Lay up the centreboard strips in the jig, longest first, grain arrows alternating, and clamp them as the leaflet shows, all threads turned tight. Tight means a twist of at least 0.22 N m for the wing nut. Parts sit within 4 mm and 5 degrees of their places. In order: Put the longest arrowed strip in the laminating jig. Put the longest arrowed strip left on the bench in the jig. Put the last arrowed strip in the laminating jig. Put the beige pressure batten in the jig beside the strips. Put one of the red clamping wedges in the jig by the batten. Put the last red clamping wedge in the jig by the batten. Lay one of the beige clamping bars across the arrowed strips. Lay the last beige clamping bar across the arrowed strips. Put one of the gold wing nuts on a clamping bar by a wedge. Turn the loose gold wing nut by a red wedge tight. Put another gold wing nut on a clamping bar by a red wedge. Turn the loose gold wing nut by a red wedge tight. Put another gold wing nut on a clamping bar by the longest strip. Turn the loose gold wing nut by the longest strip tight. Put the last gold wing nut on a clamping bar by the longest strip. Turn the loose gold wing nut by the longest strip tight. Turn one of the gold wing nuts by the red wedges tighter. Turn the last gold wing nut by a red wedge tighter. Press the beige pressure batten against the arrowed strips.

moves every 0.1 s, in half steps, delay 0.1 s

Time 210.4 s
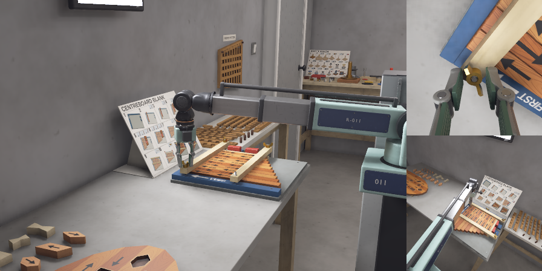C515 R480623629500600500597500523028e504568624

hold
hold
hold
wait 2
R500500500500522500500
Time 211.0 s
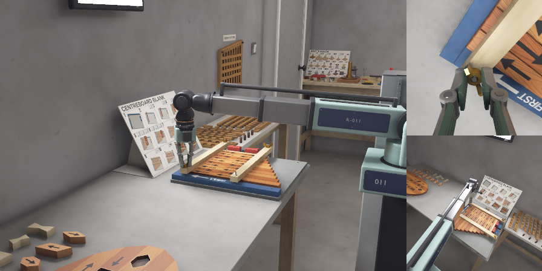C515 R480623629500600500597500523017e504568624

R500500500500544500500
R500500500500562500500
R500500500500566500500
R500500500500568500500
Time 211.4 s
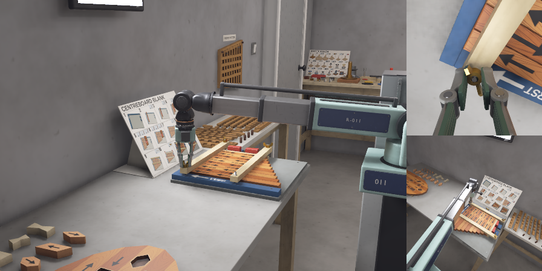C515 R480624629500600500600500498017e504568624

R500500500500568500500
R500500500500568500500
R500500500500568500500
R500500500500568500500
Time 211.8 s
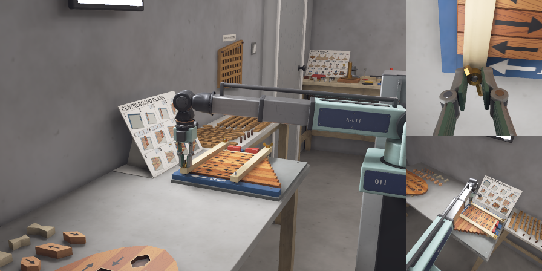C515 R480624629500600500591500459017e504568624

R500500500500568500500
R500500500500568500500
R500500500500566500500
R500500500500554500500
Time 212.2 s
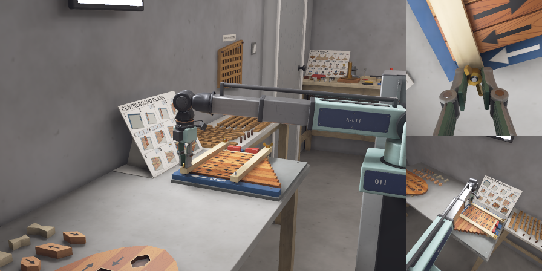C515 R480624629500600500565500424017e504568624

R500500500500540500500
R500500500500530500500
R500500500500526500500
R500500500500526500500
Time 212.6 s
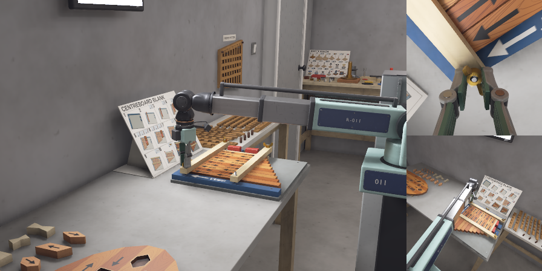C515 R480624629500600500551500414017e504568624

R500500500500500500500
hold
hold
hold
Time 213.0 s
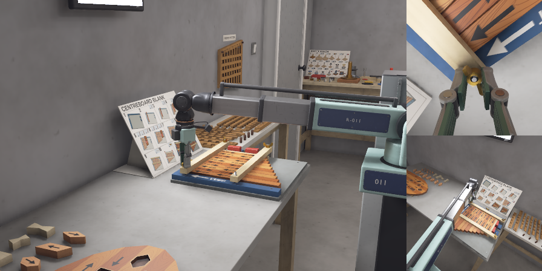C515 R480624629500600500548500412017e504568624

hold
R500500500500500500511
hold
hold
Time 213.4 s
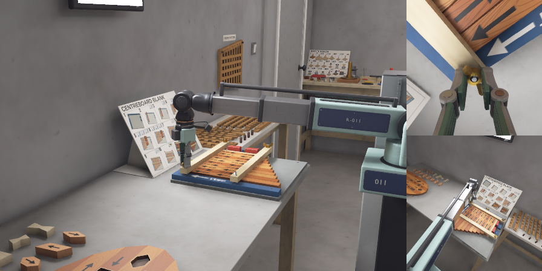C515 R480624629500600500549500413022e504568624

hold
hold
R500492500
R500482500
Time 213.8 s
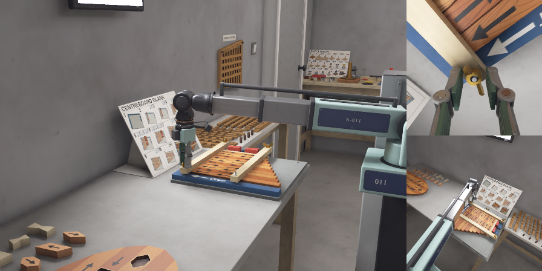C515 R480623629500600500549500413028e504568624

R500472500
R500470500
R500476500
hold
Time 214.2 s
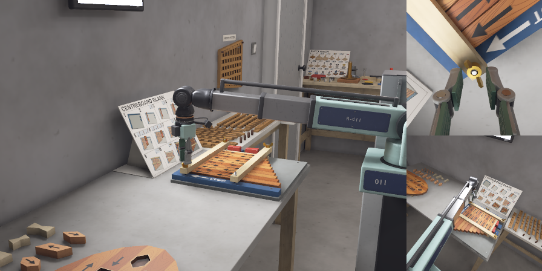C515 R480619629500600500549500413028e504564624

R500494500
hold
hold
R500498503500498500485
R502490520500494500500
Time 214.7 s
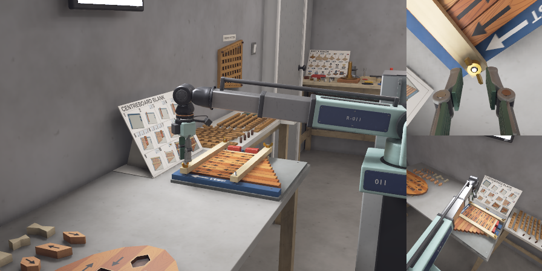C515 R480618629500600500549500413028e504563624

R505482545500486500500
R508480586500474500500
R510482616500466500500
R509490623500464500500
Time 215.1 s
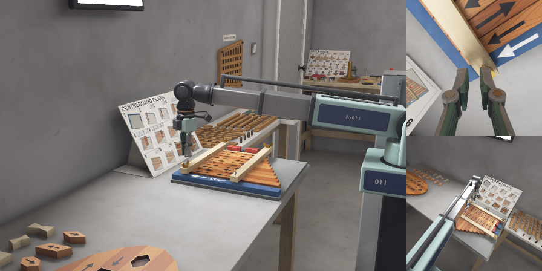C515 R481615641500600500560500420013e505561634

R511494611500466500500
R508498586502474501500
R508500570502478501500
R507504580502476501500
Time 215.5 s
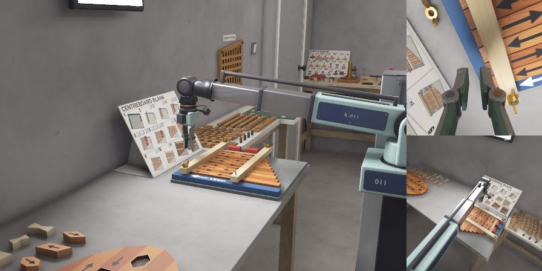C515 R482614657500600500573500431013e506560648

R510512603500468500500
R509534623500464500500
R511554624500464500500
R507566593501472498500
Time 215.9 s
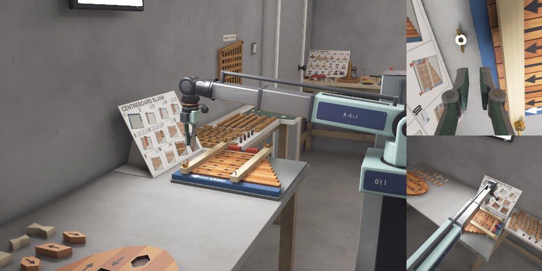C515 R484619676500600499584500446013e506564665

R506562556501482498500
R502542522
hold
R500506503
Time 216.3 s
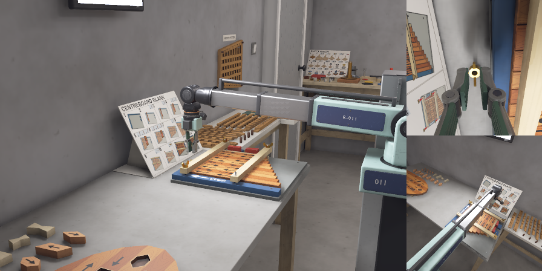C515 R484627683500600500589500453013e506571671

hold
hold
hold
R501522498
R501544498
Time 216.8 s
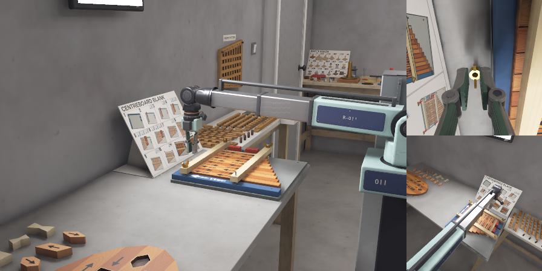C515 R484627683500600500588500453013e506572671

R500560497
R498556499
R500538500
R500520500
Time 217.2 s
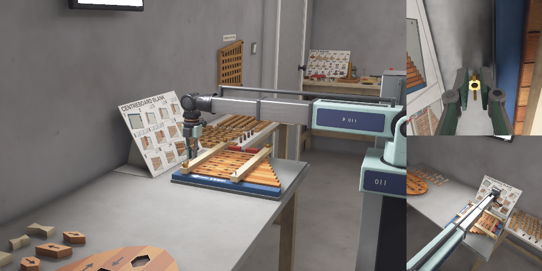C515 R484636683500600500588500453013e506580671

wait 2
R500500500
hold
R500500500500500500487
hold
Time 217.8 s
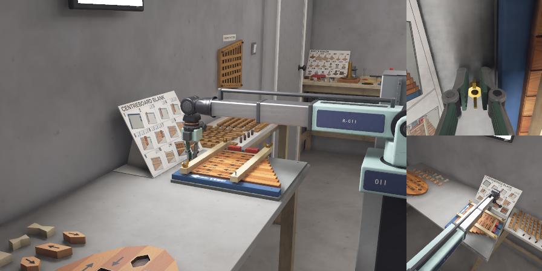C515 R484638683500600500588500453013e506581671

hold
hold
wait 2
R501476498500498500500
R504450495499490502500
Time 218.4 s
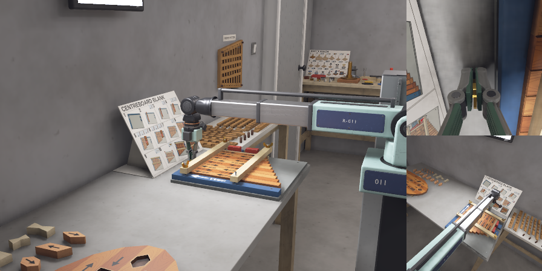C515 R484638683500600500588500453003e506580671

R513420477499468502500
R522408456500440500500
R530416440500416500500
R536436429500402500500
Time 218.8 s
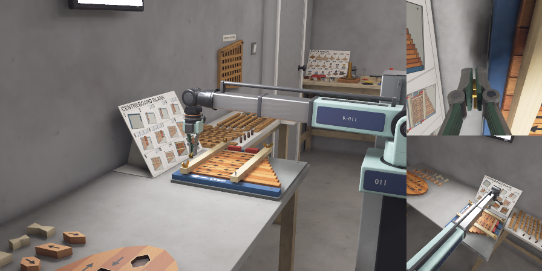C515 R487625679500600500597500474003e510568666

R539456426500396500500
R539472423500394500500
R539480423500394500500
R539488423500394500500
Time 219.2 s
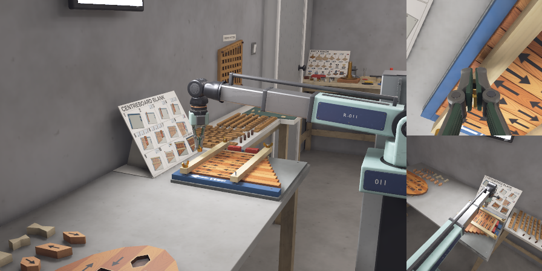C515 R493617666499600500594500533003e517562654

R539492423500394500500
R539496423500392500500
R539498423500392500500
R537500425500392500500
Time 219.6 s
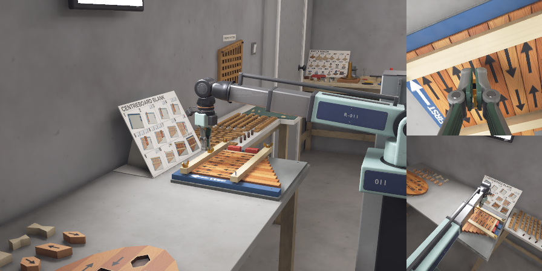C515 R500616653499600500556500583003e524562642

R537500425500394500500
R540500425500394500500
R540500425500392500500
R540500425500392500500
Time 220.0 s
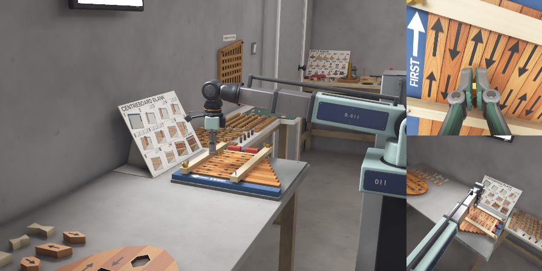C515 R507616640499600500497500600003e531562631

R539500423500392500500
R539500423500394500500
R539500423500394500500
R539500423500394500500
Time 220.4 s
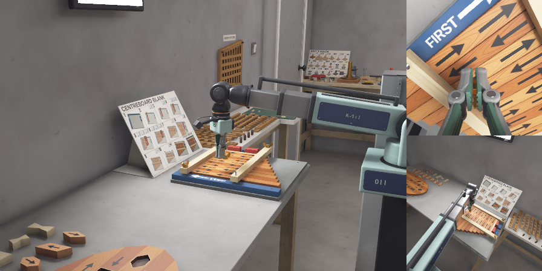C515 R513616627499600500439499579003e539562619

R539502423500392500500
R540502425501392498500
R540504425500392500500
R538506428500396500500
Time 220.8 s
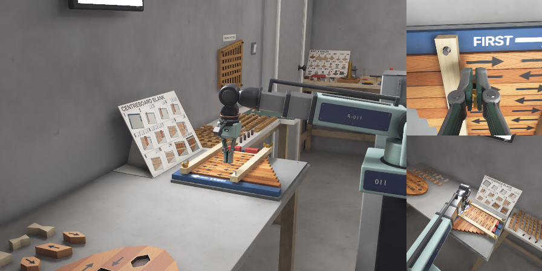C515 R520616614499600500404499527003e546563608

R532510438498412499500
R523514452498432499500
R514512470500458500500
R507506485500480500500
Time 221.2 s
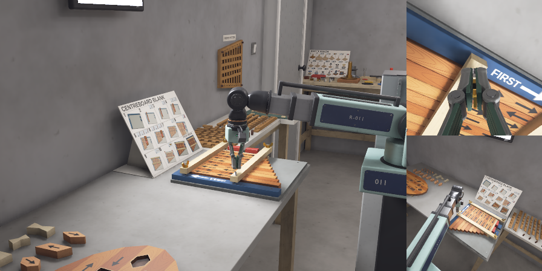C515 R525618604500600500402500478003e550564601

hold
hold
hold
R499502502
R499504502
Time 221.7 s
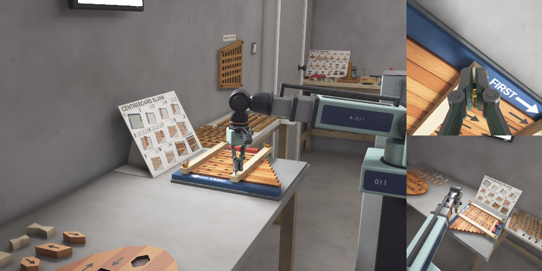C515 R526619603500600500404500473003e550564600

R499508502
R499510502
R500514500
R500514500
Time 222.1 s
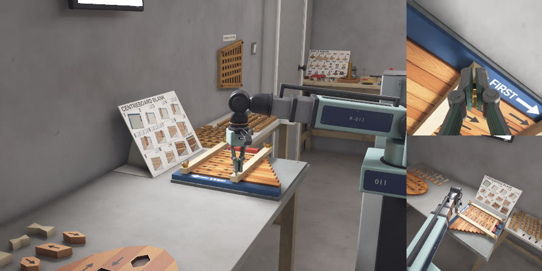C515 R525620603500600500404500473003e550566601

R500514500500506500500
R494510501500528500500
R490506500500552500500
R486502502500568500500
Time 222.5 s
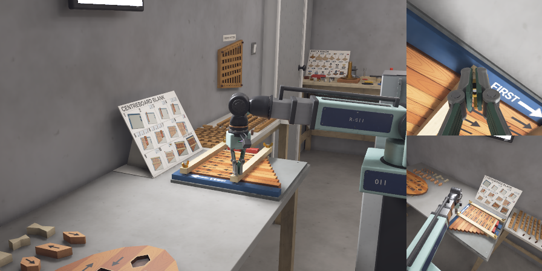C515 R525622603500600500402500481003e550567600

R485502503500576500500
R485502503500578500500
R485502506500578500500
R487502507500578500500
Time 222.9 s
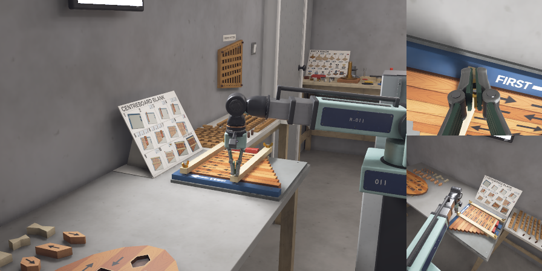C515 R523622603500600500403500524003e547567601

R487502510502578501500
R487502510502578501500
R488502511502580501500
R490502512500580500500
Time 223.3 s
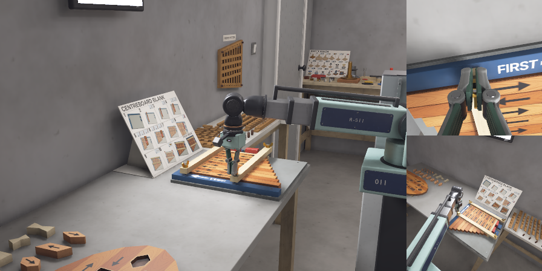C515 R520622604500600500423500564003e545567602

R492502514500578500500
R493502515500578500500
R495502516500578500500
R496502517500578500500
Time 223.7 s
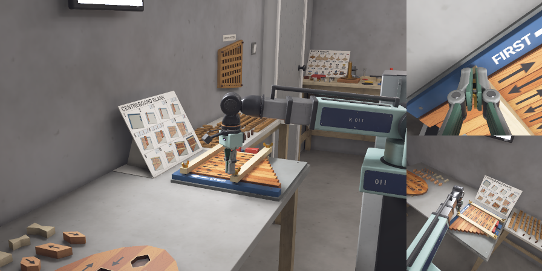C515 R519622606500600500460500592003e544567604

R497502516500578500500
R499502517502578501500
R502502517502578501500
R503502515501578498500
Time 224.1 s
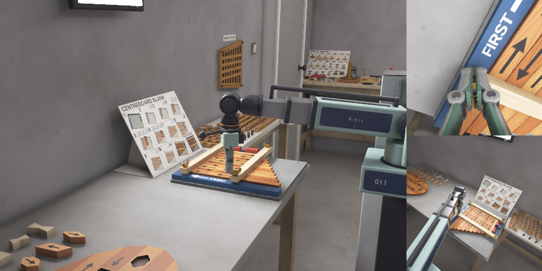C515 R518622608500600499504501600003e543567606

R505502517501578498500
R506502515500578500500
R507502513500578500500
R510502513500578500500
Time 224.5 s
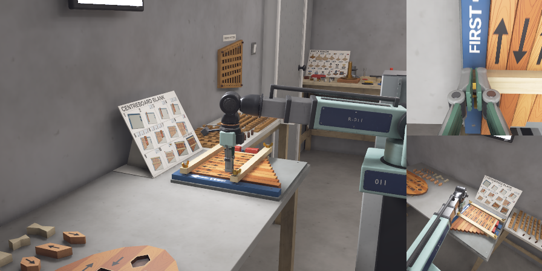C515 R519622611499600499547501588003e544567608

R510502513501578498500
R510502510501564498500
hold
hold
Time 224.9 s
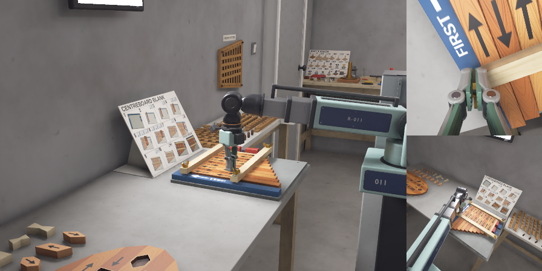C515 R520622613500600500579501562003e545567609

hold
R500502503500502500500
hold
R500500500500500500500
hold
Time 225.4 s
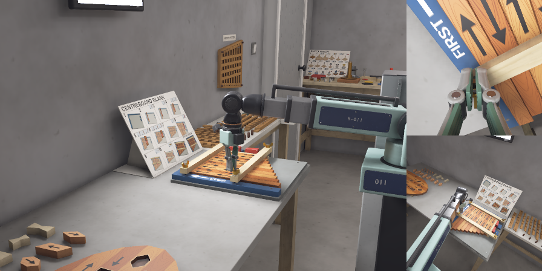C515 R521622613500600500581501559003e545567609

hold
hold
R500500500500500500510
R500500500500500500507
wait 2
R500498500
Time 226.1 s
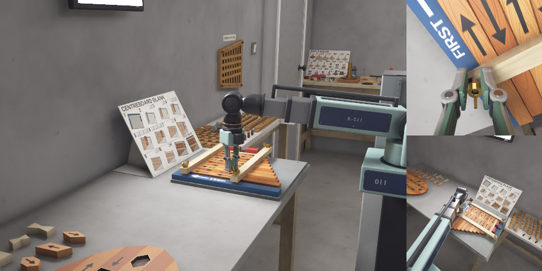C515 R521622613500600500581501559013e545567609

R500484500
R500468500500506500500
R495466481500540500500
R489474463500578500500
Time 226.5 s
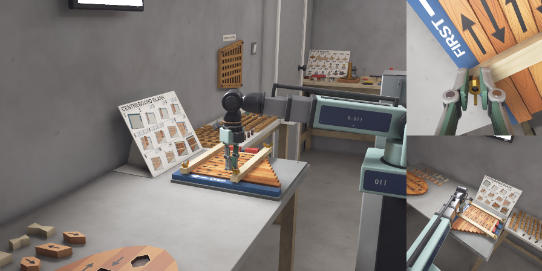C515 R521619613500600500582501557013e545564608

R490486461500576500500
R493494477
hold
hold
